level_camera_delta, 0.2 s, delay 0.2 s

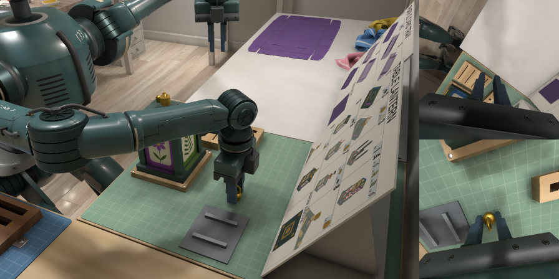R 38 549 582, 0 100 0, 45 0 89, 26. L 9 359 949, 0 100 0, 100 0 1, 18. Base. Camera 563, -2 57 82, 100 3 0

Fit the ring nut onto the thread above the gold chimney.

R500489501500500500489
